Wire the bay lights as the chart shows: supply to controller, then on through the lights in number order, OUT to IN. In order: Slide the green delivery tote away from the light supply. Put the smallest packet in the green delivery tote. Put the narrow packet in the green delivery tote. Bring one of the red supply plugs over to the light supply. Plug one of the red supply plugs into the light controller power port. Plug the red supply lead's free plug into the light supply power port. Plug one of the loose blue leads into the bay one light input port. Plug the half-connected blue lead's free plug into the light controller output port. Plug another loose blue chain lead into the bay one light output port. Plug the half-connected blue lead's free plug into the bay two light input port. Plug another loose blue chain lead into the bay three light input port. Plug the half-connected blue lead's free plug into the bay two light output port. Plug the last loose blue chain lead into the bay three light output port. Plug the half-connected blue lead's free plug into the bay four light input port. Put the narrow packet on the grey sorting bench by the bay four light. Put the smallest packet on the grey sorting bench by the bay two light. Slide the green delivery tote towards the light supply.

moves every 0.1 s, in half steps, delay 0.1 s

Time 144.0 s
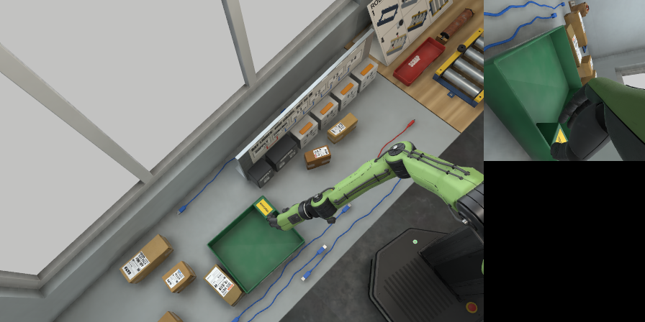C569 R473878332456579544426496433030t515524624i521569625m504569625r487570622e571811358

R502438501501500503500
R502446501501500503500
R501462498
R501480498
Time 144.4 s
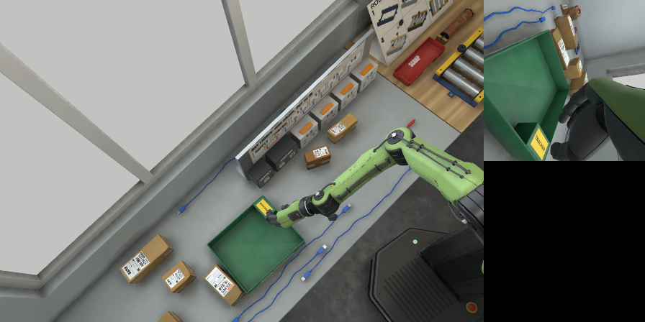C569 R473867332455578544426495433030t515524624i521569625m504569625r487570622e569803365

hold
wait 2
Rt500499501i500502501
Rt499492502i499511502m501493496r500495498
Rt500479502i497523502m501478478r501478485
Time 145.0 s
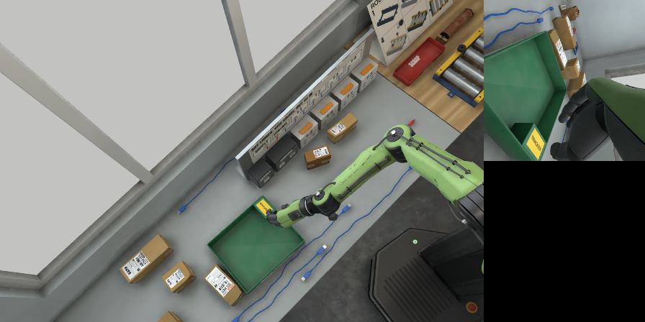C569 R473866332455578544426495433034t515521625i521573627m504567624r487569621e569803366

Rt500470499i495529498m502478463r502472467
Rt501473497i496523496m503487461r503478454
Rm501496477r501493462
Rm500498490r500500481
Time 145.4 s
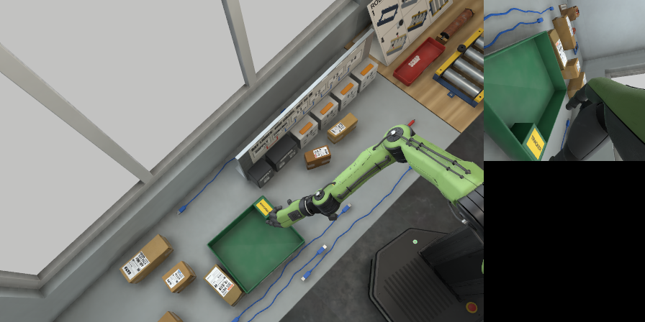C569 R473866332455578544426495433070t515490624i516604624m506545580r490539573e569803366

Rt500498499m500499494r500501493
hold
R500500500r500500499
hold
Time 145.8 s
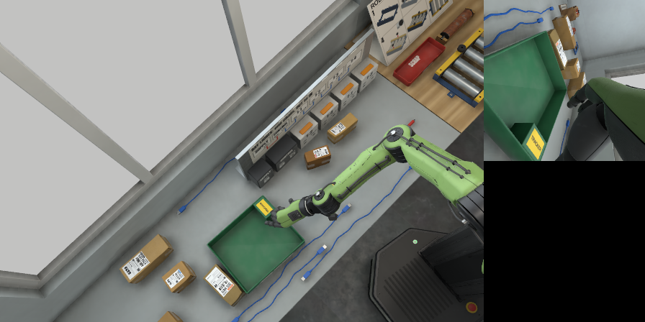C569 R473866332455578544426495433072t516488623i516605624m506544574r490540566e569803366

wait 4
R503500511497508498500t499511502i499490502
R505500524490516497500
R508498537487526495500t500509501
R513500545485532494500t500505500i500496500
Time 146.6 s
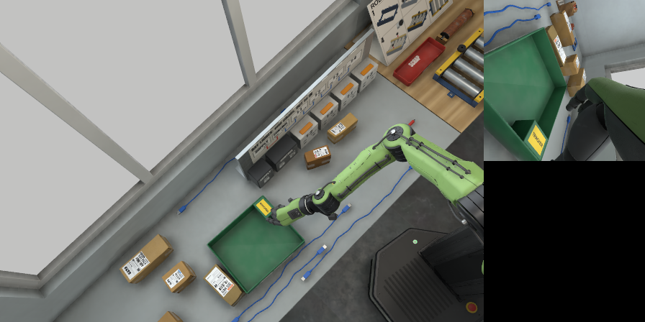C569 R474866335459580544421493439058t515497624i515596626m506544574r490540566e569800368

R513498548484536495500t500504500
R516500547483536497500t500503500i500497499
R515498546483536497500t500504500i500498500
R516500547485536498500t501514500i501488501m500500498r500500498
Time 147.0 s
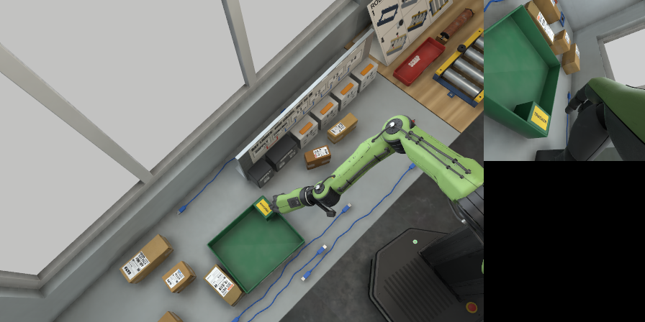C569 R477867345473586542408490461051t515502624i515592625m506544574r490540566e568793372

R518500548486536501500t500501500i500499500m500499500r501500500
R518500548486536501500t500496500r500500501
R520500549486538503500m500500501
R521502547486538503500
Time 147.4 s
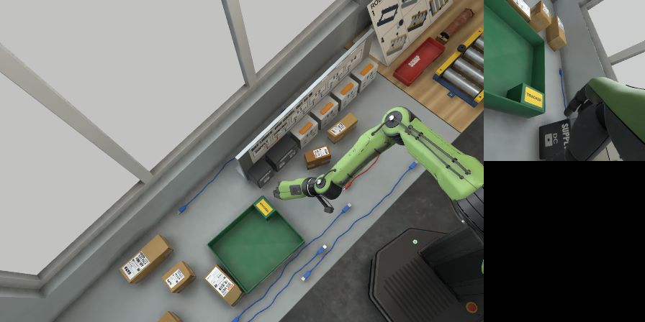C569 R481867355483591538402487487047t515505625i515590626m506543574r490540566e567787375

R522502548488538504500i500501500
R524502549489536507500
R524502549489536507500
R527502549489536510500
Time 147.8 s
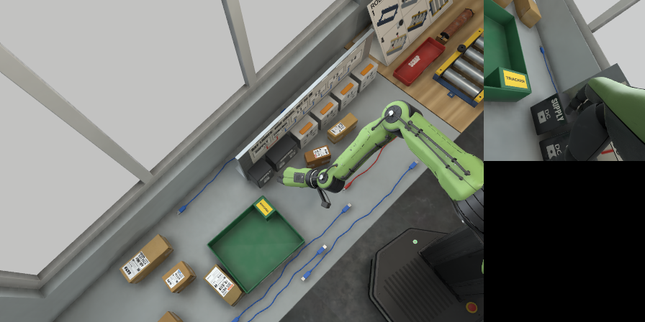C569 R486867364488593534403483515049t515503625i515591625m506543574r490540566e566782378

R530502548489538510500
R530502548490536513500
R531504549490536513500
R531504549492536514500
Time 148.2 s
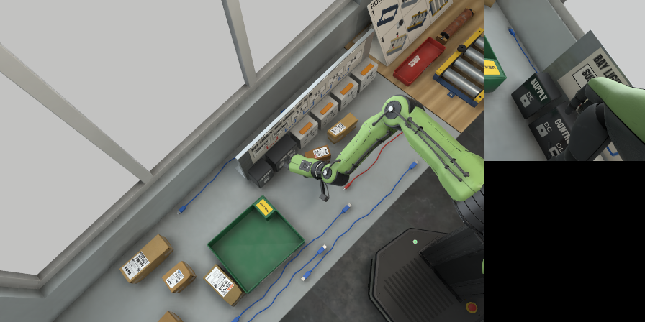C569 R492868374489595529412477541050t515503625i515591625m506543574r490540566e566777380

R531502546492532514500
R529500541493528512500
R524500530496522511500
R515502521498516508500
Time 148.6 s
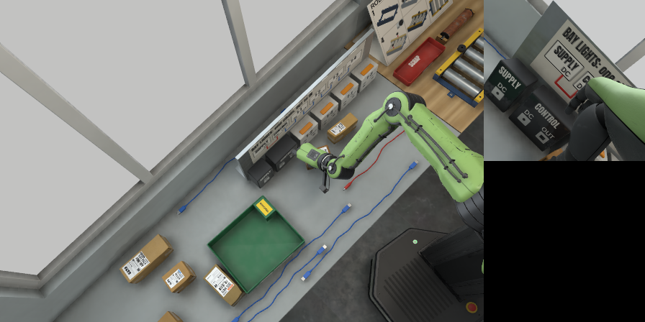C569 R498868383486595526425472560050t515503625i515591625m506543574r490540566e567774381

R508500510
hold
R500500500500500500500
hold
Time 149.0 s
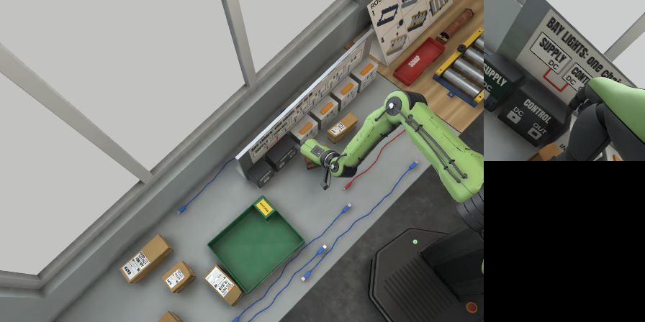C569 R500868385485595526429471564050t515503625i515591625m506543574r490540566e567774381

B499500500
B490500502
B476500505
B464500508
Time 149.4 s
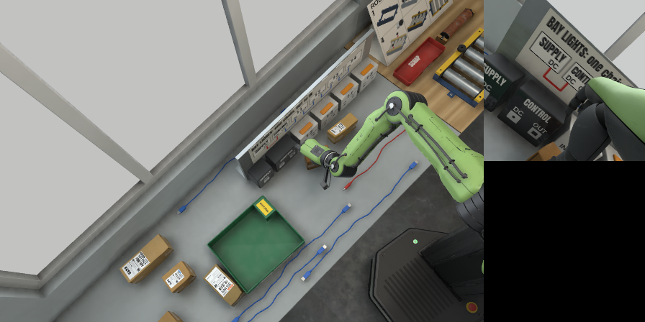C569 R500869386485595527429471564050t515503625i515591625m506543574r490540566e570774383

B464500508
B476500506
hold
hold
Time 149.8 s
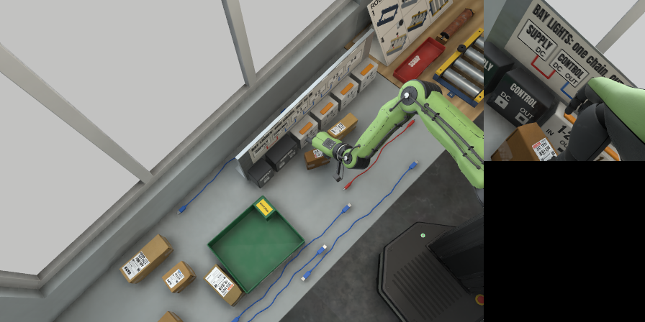C569 R511868392484595526428471563050t515503625i515591625m506543574r490540566e577774388

hold
hold
hold
R507498504
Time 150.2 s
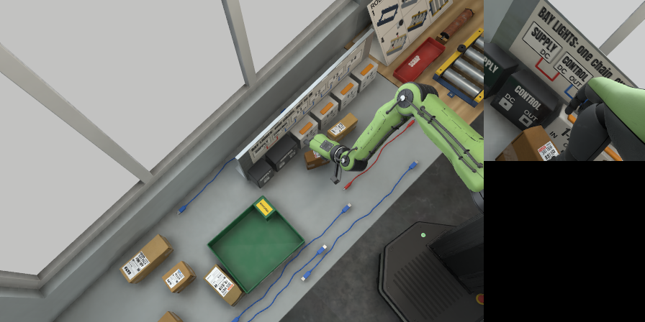C569 R508869390485595526428471563050t515503625i515591625m506543574r490540566e577774387

hold
hold
hold
hold
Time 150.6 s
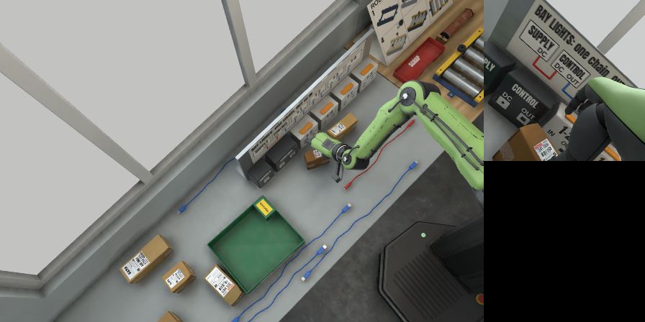C569 R509869390485595526428471563050t515503625i515591625m506543574r490540566e577774388

R503502502492506505500
R503508502488510509500
R503512502481516512500
R503514502477518514500
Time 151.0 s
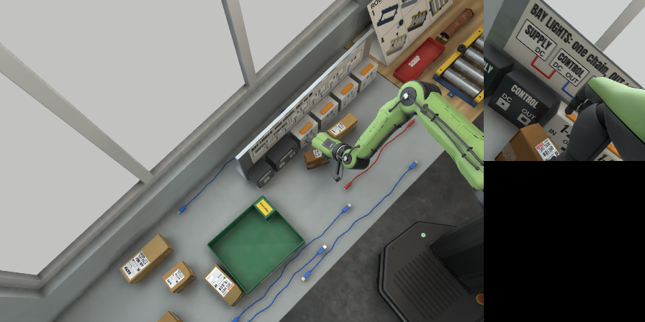C569 R509870391482596521432472568050t515503625i515591625m506543574r490540566e578775388

R504514505474520517500
R506514506474522517500
R505516503474522517500
R503516502474522517500
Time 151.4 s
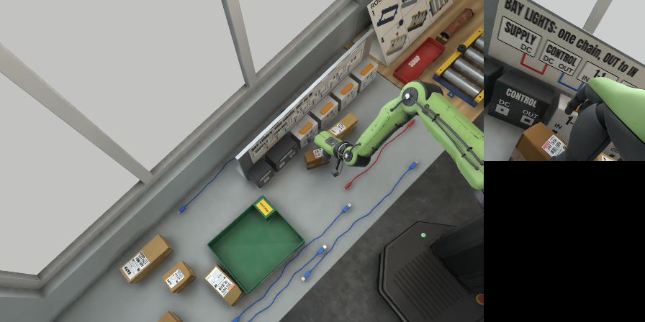C569 R510873391472596507446478581050t515503625i515591625m506543574r490540566e580777388

R503516502475522515500
R505516503475522515500
R505514503475522515500
R505514503476520513500
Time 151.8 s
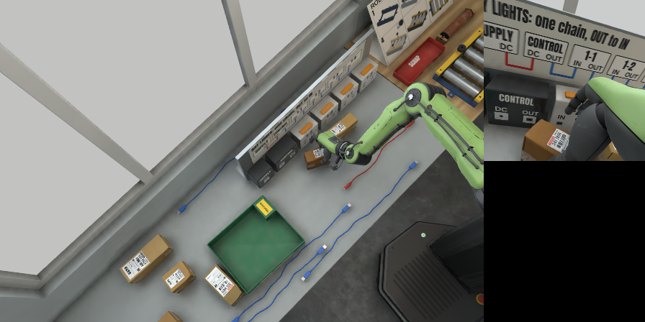C569 R510876391462592495462489592050t515503625i515591625m506543574r490540566e583779388

R505516503480516509500
R503520502487512506500
R503522502492508502500
R503522499
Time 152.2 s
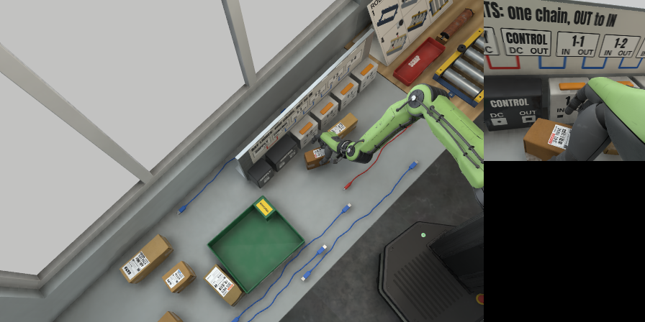C569 R511880391455589488472499596050t515503625i515591625m506543574r490540566e586784387

R503514499
hold
R500504500500500500500
hold
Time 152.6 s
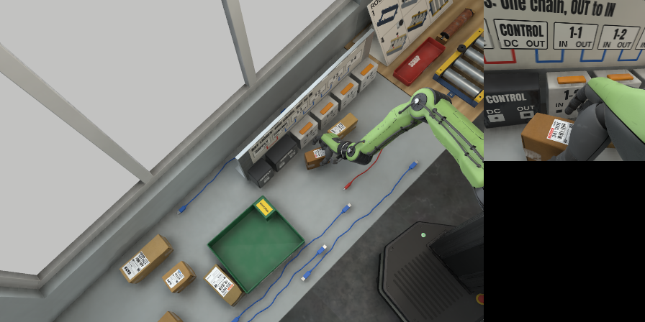C569 R511882391456589488473500596050t515503625i515591625m506543574r490540566e587786387

R498502499t500503500i500496500
Rt500504500i500495500
Rt500504500
Rt500504500i500495500
